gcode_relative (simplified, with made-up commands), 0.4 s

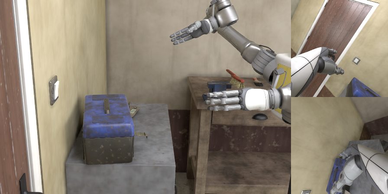R 520 -299 484, 93 28 -24, 16 -90 -40, 104, tips 9 -10 133, 25 112 135, 7 113 135, -11 113 131. L 600 216 356, 53 -80 -29, -85 -49 -20, 74, tips 18 -49 135, 27 -141 119, 6 -138 131, -13 -128 126. Camera 1189 1173 724, -31 -90 -32, -95 32 2

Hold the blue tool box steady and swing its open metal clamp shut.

T2 G91 G1 X0.0 Y0.1 Z0.0 A0.0 B0.0 C0.0 S38.0
T2 M100 (thumb) 3.3 -13.2 -12.6
T2 M100 (index) 0.1 0.2 0.0
T2 M100 (middle) -1.1 -9.8 -9.3
T2 M100 (ring) -2.4 -6.3 -4.9
